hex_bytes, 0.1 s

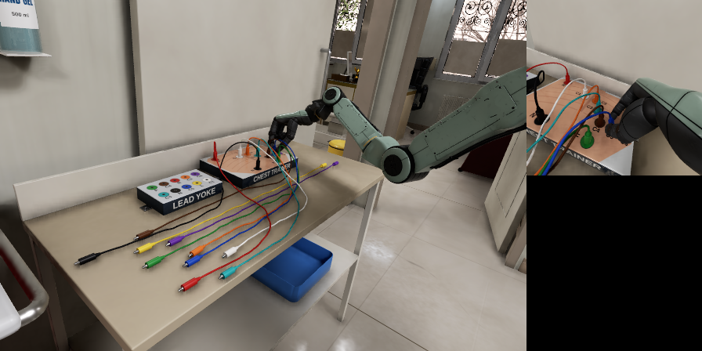R 76 354 1088, -33 92 -23, -78 -13 61, 2, tips 19 40 148, 21 69 151, 8 53 89, -13 48 79. Base. Camera 424, 4 40 92, 100 -9 0

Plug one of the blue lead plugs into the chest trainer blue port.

800800800800800800FFF8008008007FE8027F1800800800800800800800800800
